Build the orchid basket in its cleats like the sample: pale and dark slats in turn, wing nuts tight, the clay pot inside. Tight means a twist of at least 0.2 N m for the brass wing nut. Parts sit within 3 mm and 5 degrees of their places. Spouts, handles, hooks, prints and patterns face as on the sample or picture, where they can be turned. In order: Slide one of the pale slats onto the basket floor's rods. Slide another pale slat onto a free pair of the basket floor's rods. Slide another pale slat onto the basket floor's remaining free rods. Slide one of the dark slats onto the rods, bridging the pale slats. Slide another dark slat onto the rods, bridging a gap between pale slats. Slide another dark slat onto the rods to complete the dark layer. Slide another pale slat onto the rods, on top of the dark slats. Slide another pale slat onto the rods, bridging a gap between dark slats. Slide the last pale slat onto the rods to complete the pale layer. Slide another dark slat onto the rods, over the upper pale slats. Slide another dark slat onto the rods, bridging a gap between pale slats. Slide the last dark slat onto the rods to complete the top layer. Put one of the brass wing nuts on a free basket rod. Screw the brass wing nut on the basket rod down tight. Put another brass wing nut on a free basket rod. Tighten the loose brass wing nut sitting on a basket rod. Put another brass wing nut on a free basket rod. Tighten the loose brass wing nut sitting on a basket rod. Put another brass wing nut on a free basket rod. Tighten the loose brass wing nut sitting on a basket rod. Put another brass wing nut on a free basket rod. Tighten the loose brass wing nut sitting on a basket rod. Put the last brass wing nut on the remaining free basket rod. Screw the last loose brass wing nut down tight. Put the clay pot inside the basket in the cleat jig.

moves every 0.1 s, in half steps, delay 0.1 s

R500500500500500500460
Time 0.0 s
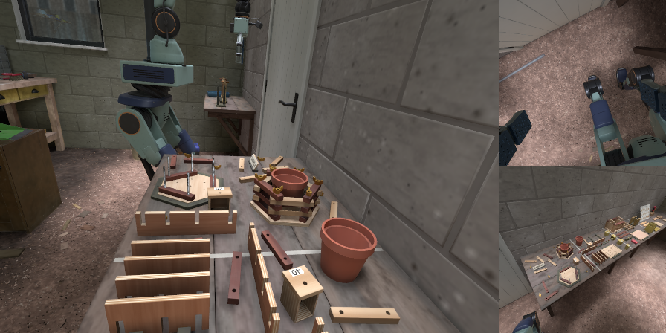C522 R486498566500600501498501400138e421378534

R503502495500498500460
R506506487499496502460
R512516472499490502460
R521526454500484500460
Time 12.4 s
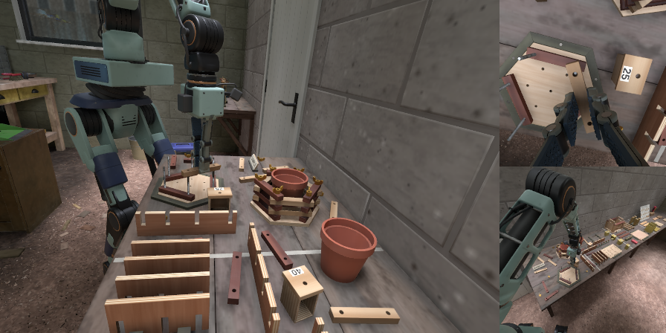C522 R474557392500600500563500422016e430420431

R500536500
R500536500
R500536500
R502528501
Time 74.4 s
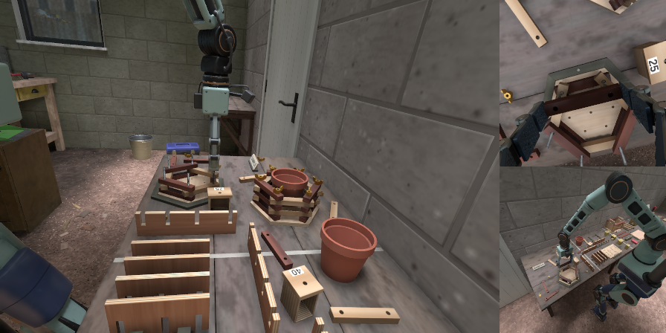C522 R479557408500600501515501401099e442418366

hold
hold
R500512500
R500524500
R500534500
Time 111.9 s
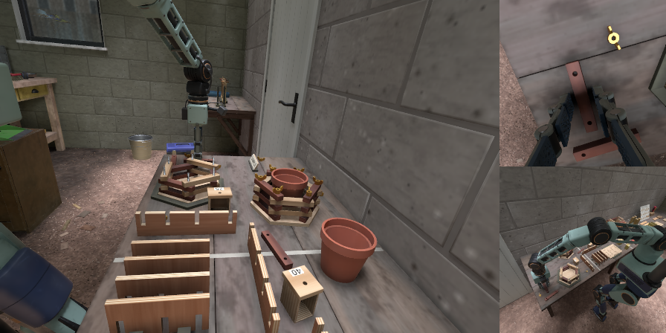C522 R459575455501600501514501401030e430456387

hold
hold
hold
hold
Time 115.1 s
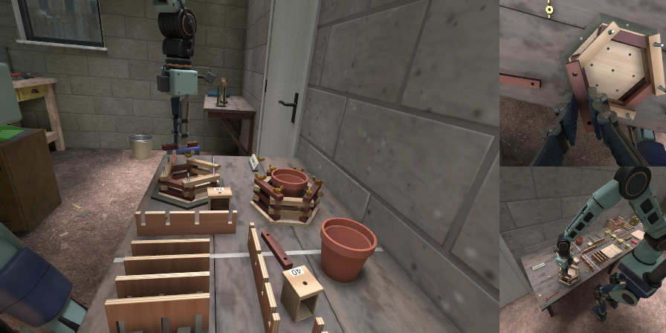C522 R454550418500600501562501422016e430412367

R500522500
R500516500501500498500
R500512500
R500510500
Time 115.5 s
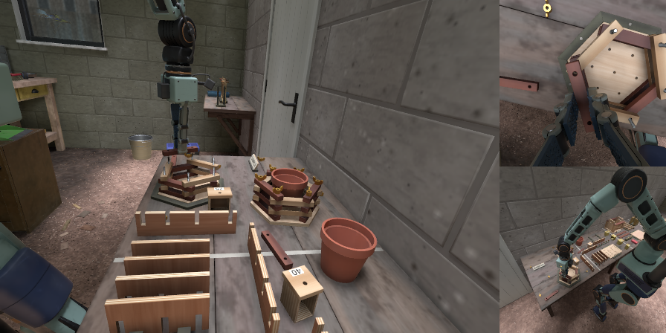C522 R454554418500600501562500422016e431414368

R500506500
R500506500
hold
hold
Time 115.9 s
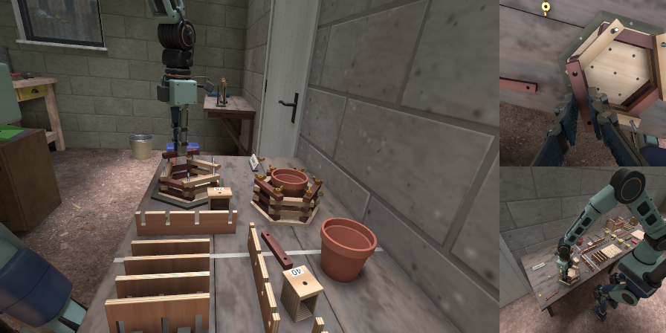C522 R454556418501600501562500422016e431415369

hold
R500512500
R500524500
R500524500
R500512500
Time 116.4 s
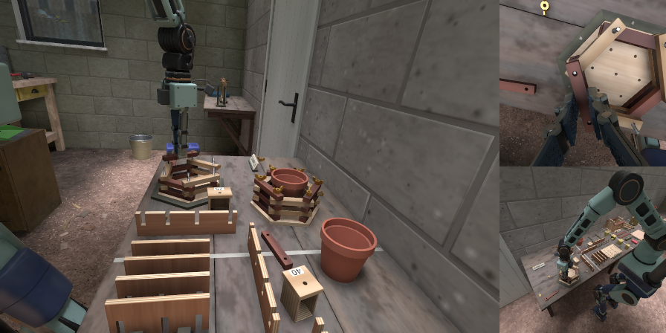C522 R454558418501600501562500422016e431417370

hold
hold
R500500500500500500514
hold
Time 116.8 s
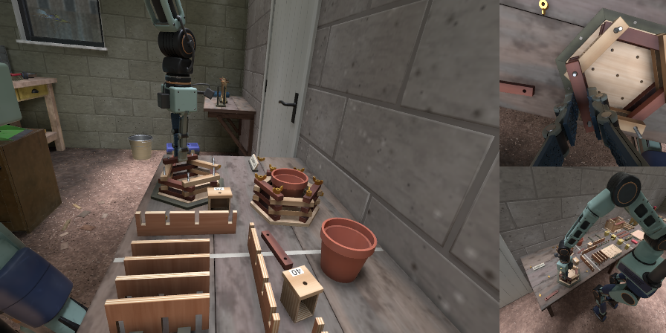C522 R454560418501600501562500422016e432418371

hold
hold
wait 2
R500492500
R500478500
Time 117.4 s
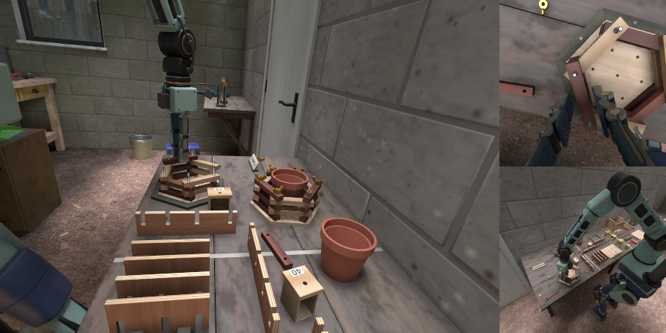C522 R454560418501600501562500422030e432418371

R499456502500498500500
R496442507500492500500
R488446528500474500500
R479462546500458500500
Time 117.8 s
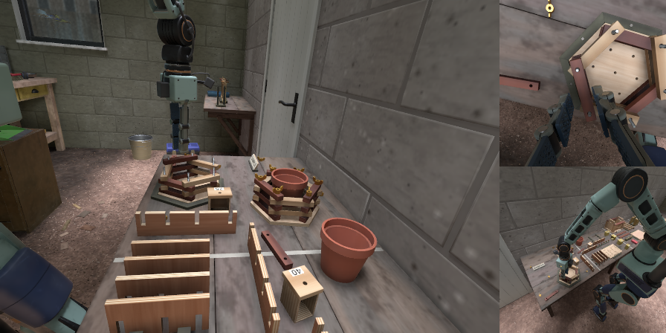C522 R454551418501600501564500423030e430413367

R476478554497452501500
R476488551498450499500
R477496549500448500500
R479500546502448501500
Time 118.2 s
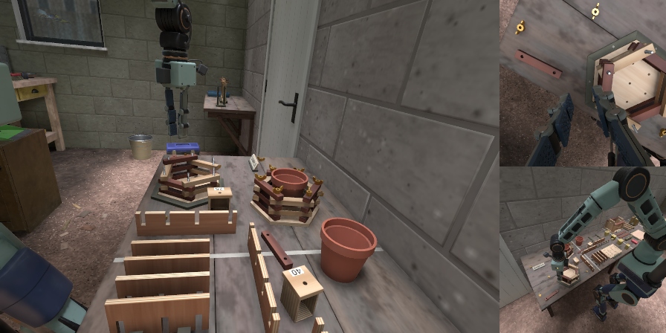C522 R449545429501600500586500449030e429413369

R480504544500450500500
R480506544500450500500
R477512545500450500500
R481520542502450501500
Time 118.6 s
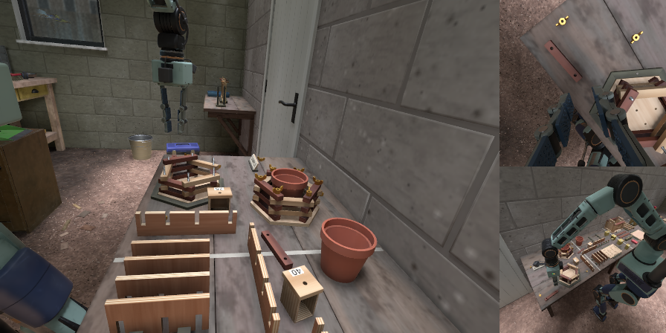C522 R444546439500600500599500486030e430419372

R482538541502454501500
R484556537500460500500
R487568525500476500500
R494568510
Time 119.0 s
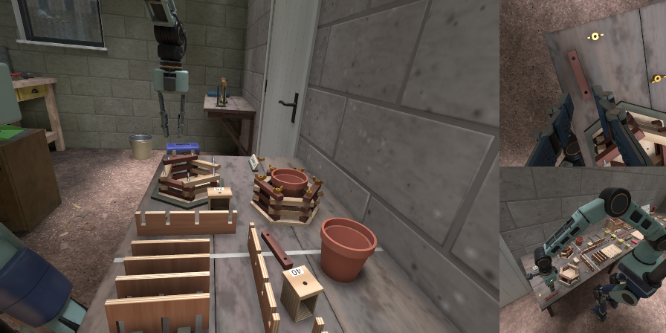C522 R440554447500600500598500520030e432430378

R502550501503500499500
R502528501
R500512500
hold
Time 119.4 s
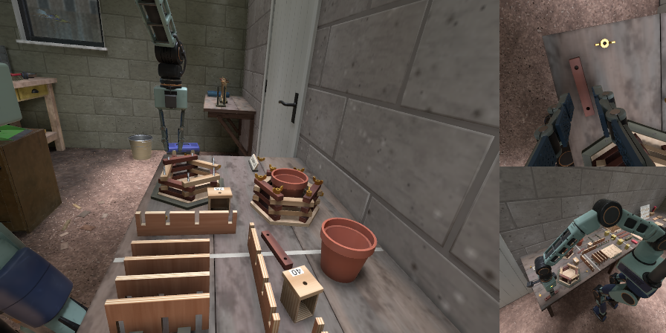C522 R439565449500600500597500524030e432438382

hold
hold
R500510500
R500522500
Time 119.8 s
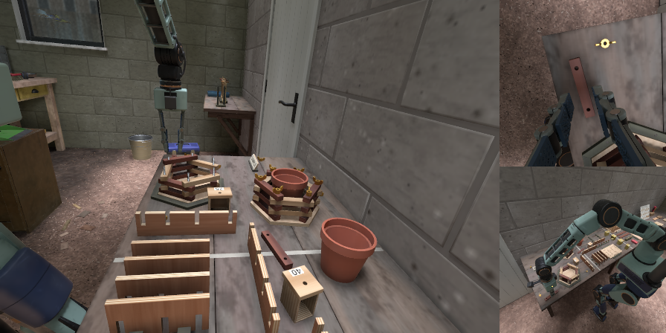C522 R439566449500600500597500524030e432438382

R500534500
R498536499
R500530500
R500524500
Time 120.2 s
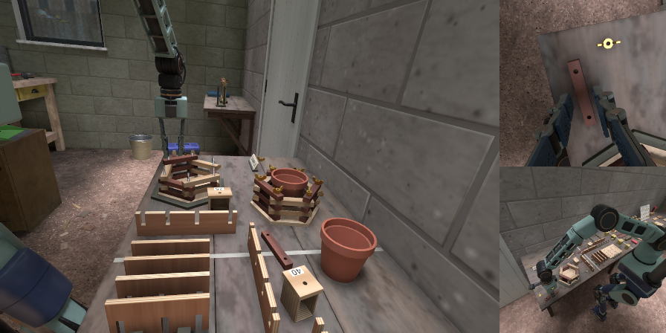C522 R439572448500600500597500524030e432442383

R500514500
R498508499
R500504500
hold
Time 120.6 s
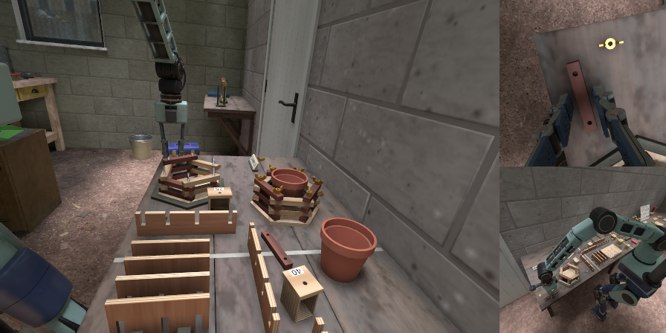C522 R439575448500600500597500524030e432445384

hold
hold
R500500500500500500479
hold
hold
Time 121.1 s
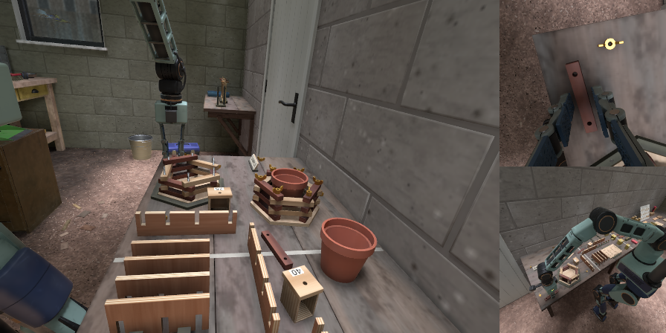C522 R439575448500600500597500524025e432445384

hold
hold
hold
hold
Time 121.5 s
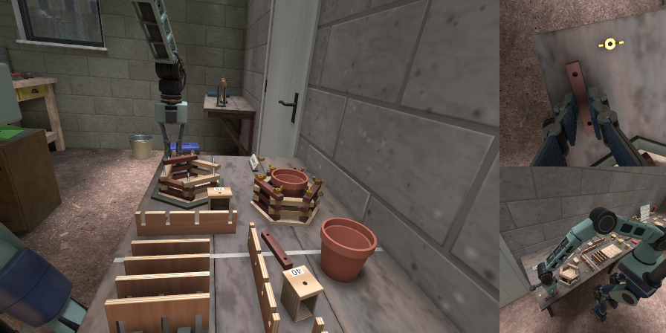C522 R439575448500600500597500524016e432445384

hold
R500490500
R500476500
R500456500
R500438500
R501418498
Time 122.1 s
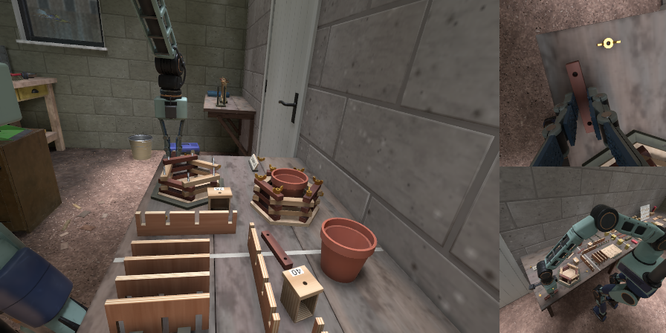C522 R439570448500600501597499524016e432441383

R503408492
R510414469500488500500
R520430442497476501500
R525452421497464501500
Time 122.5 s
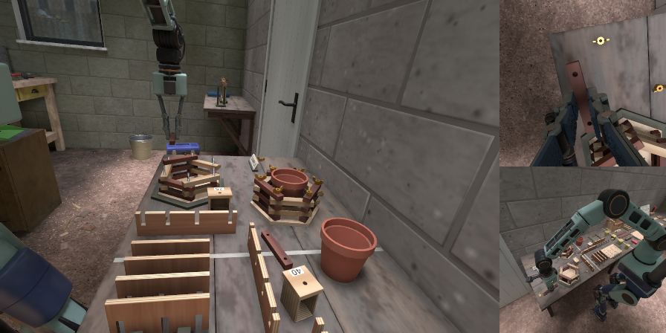C522 R440552446501600501596499527016e432427376

R530472410497456501500
R530488406499454502500
R531494404500454500500
R531498404500454500500
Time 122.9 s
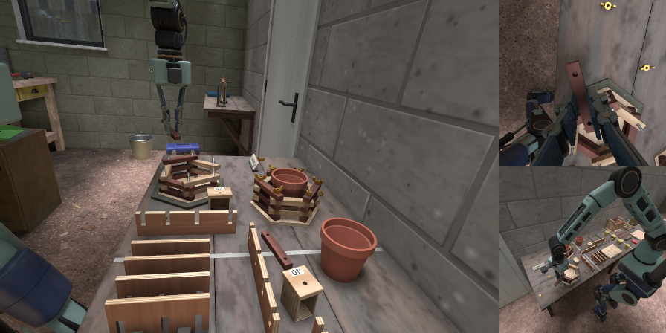C522 R447545424500600501581499558016e441411360

R530502406497454501500
R531506404497454501500
R529508407498454499500
R525512417498460499500
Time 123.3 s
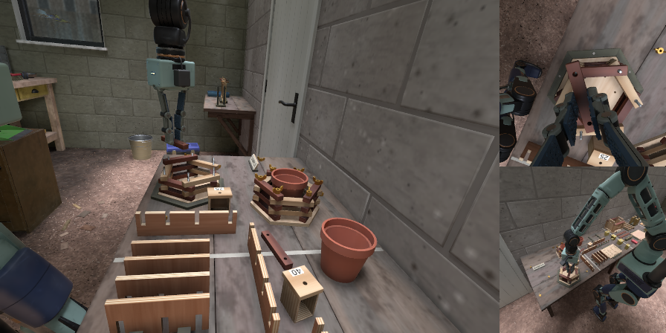C522 R453545406500600501560499580016e446406351

R521518435497468501500
R513518463499480502500
R505516480500488500500
R501510494
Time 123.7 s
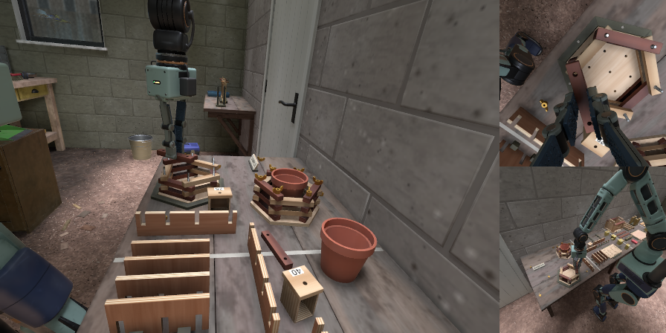C522 R458548392500600500539500592016e451404344

R501506498498498499500
hold
hold
hold
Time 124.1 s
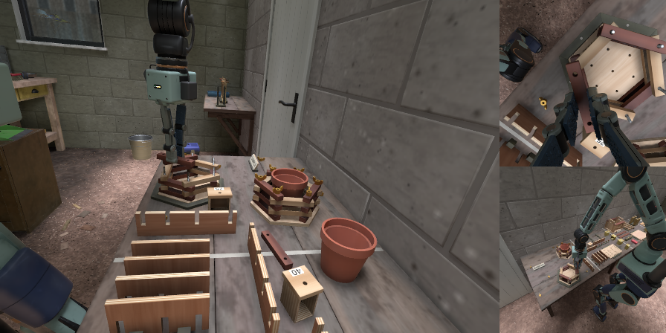C522 R458550391501600500536500593016e451405345

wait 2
R500510500
R498520499
R500520500
R500516500
R500512500
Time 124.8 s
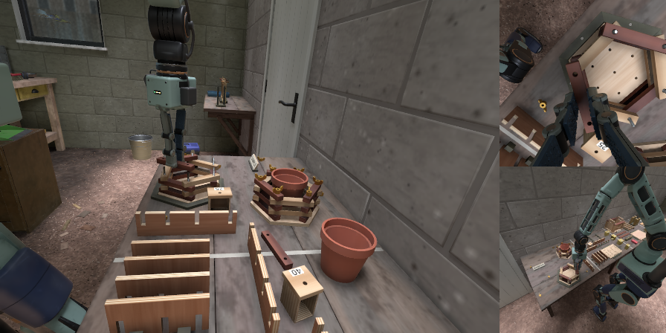C522 R458553391501600500537500593016e452408347

R500510500
R500506500
R502506501
hold
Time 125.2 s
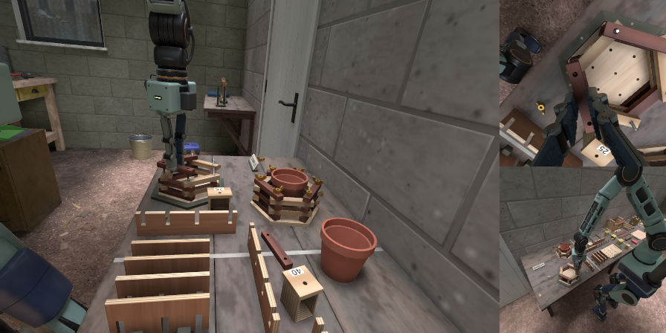C522 R458555391501600500537500593016e452408348

hold
hold
R498514499
R498526499
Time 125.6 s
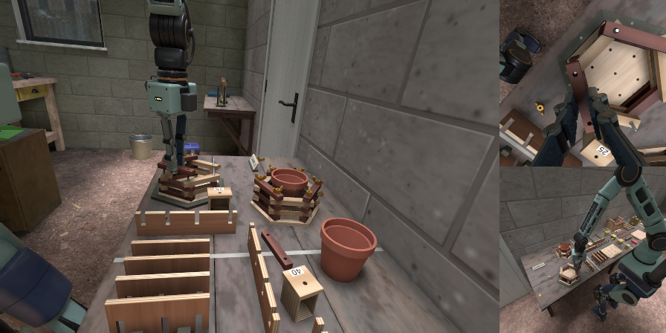C522 R458556391501600500537500593016e452409348

R500522500
R502510501
hold
hold
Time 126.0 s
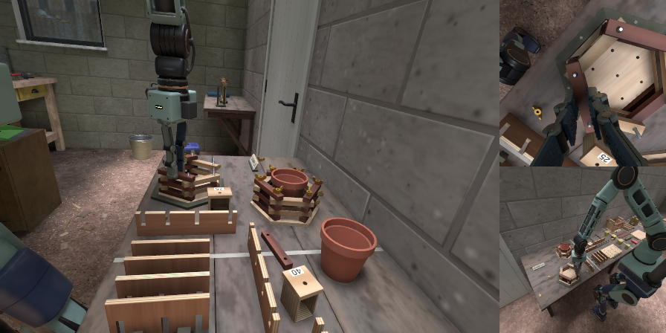C522 R458560391501600500537500593016e453412351

hold
R498500499502500501514
hold
hold
hold
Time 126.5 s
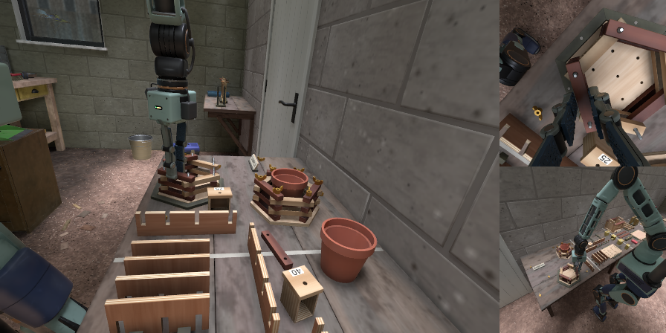C522 R458560391500600500537499593025e453412351

hold
hold
R500490500
R500478500
R504458498
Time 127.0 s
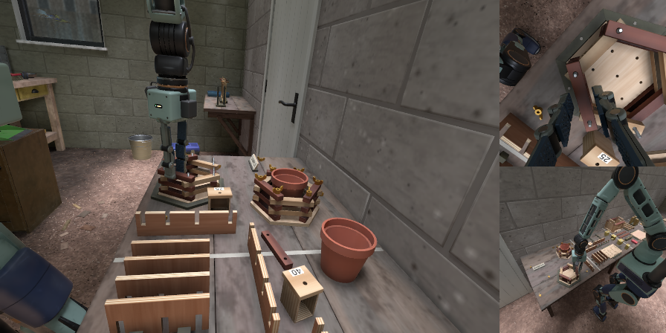C522 R458559391500600500537499593030e453411350

R512442491500504500500
R536446473500512500500
R563460452500520500500
R581476442499526502500
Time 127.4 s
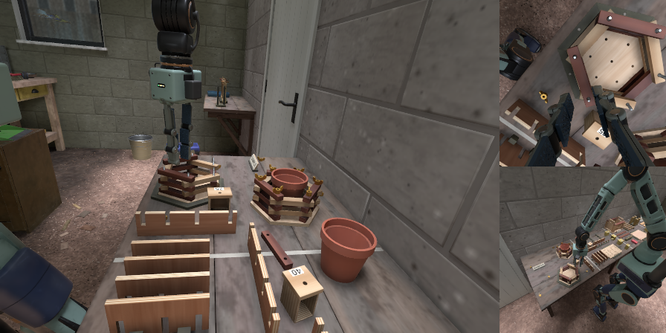C522 R463548387501600501542499591030e452404342

R585488439499530502500
R582496440500532500500
R583498438498532499500
R584500437498534499500
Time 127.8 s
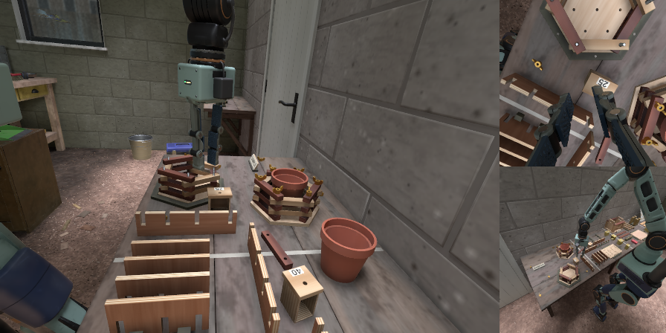C522 R481545374500600501561499579030e458402330

R583502438500534500500
R583502438500534500500
R583504438498534499500
R585510439498534499500
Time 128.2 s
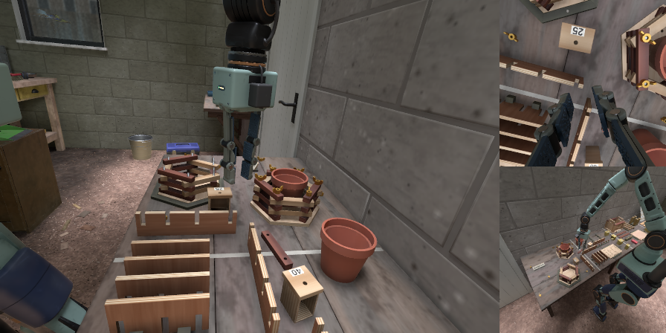C522 R500545360500600500579500561030e464405321

R578520442500532500500
R573540446501528498500
R560558457499520497500
R535566474498510499500
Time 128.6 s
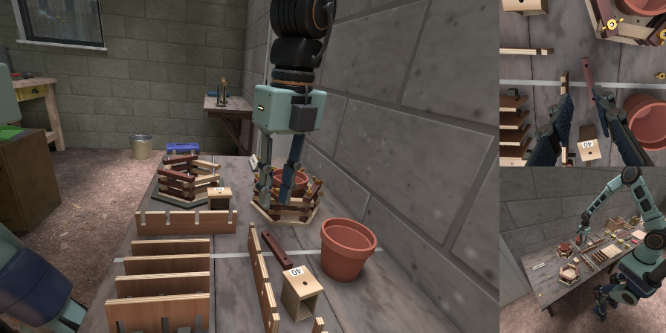C522 R516552348500600501591500542030e472411315

R514566490
R503552499
R499532502
R499512502
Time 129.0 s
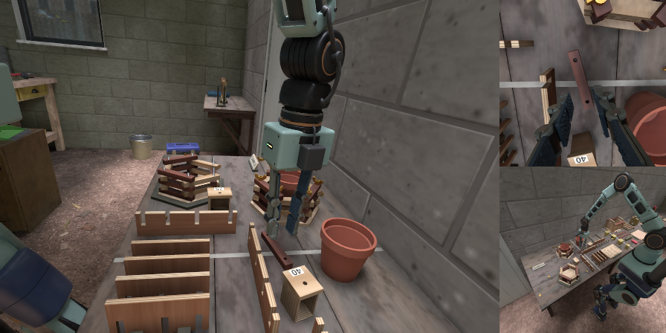C522 R519564346499600500592501539030e479421316

R500502500501500498500
hold
R500500500
R500502500
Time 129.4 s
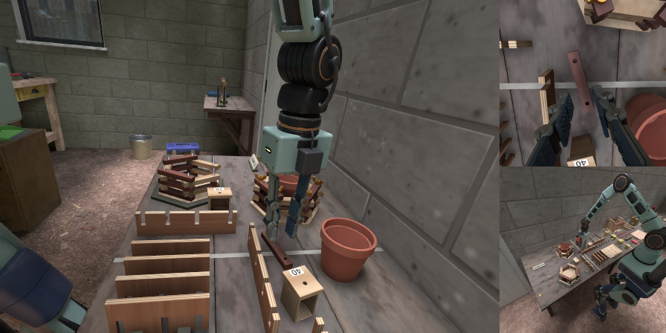C522 R519565346500600500592500539030e479422317

R500512500
R500522500
R502532501
R502536501
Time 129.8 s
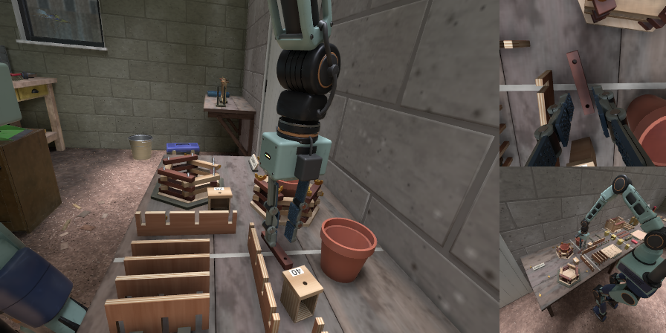C522 R519570346500600500592500539030e481425317

R500530500
R498524499
R500514500
R500510500
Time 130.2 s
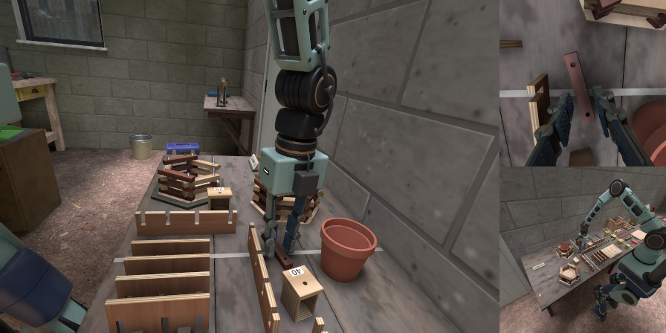C522 R519575346500600500592500539030e482429318

hold
hold
hold
R500500500500500500479
hold
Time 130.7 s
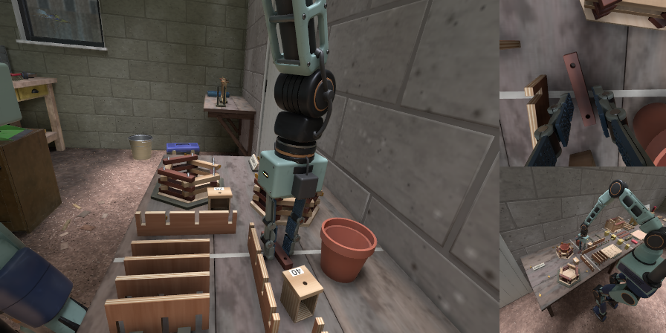C522 R519575346500600500592500539030e483430319

hold
hold
hold
hold
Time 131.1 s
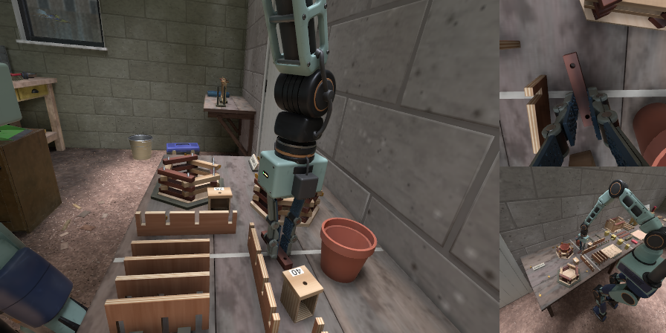C522 R519576346500600500592500539016e483430319

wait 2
R500490500
R500476500
R500456500
R500438500e475454494
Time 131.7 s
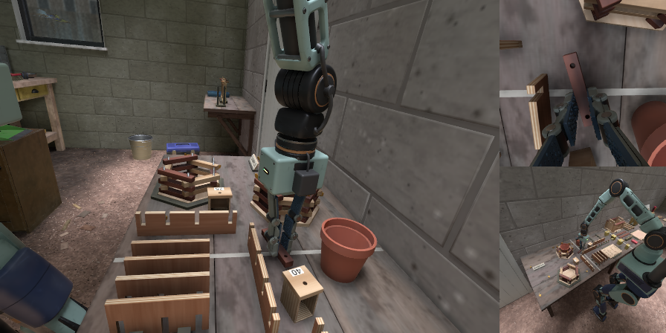C522 R519573346501600500592499539016e482428318

R500418500e467442489
R497406505
R484414523499502502500
R469430547499506502500
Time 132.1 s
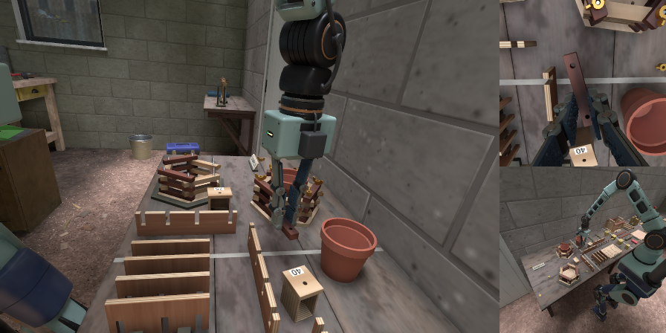C522 R519554346501600500592499539016e473413316

R453454568499508502500
R447474578500510500500
R443490585500510500500
R444496587500510500500
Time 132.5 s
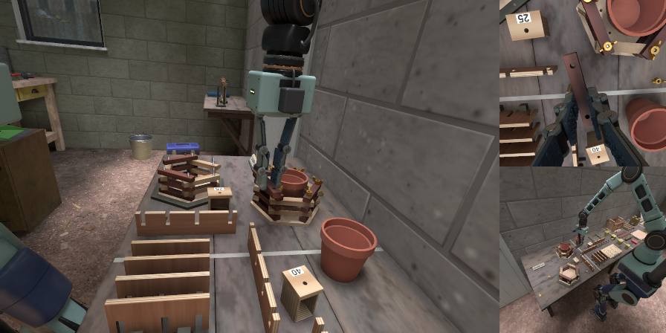C522 R510545359500600500594499534016e467408322

R443498585501510503500
R443498585502510501500
R443500585502510501500
R443502585500510500500
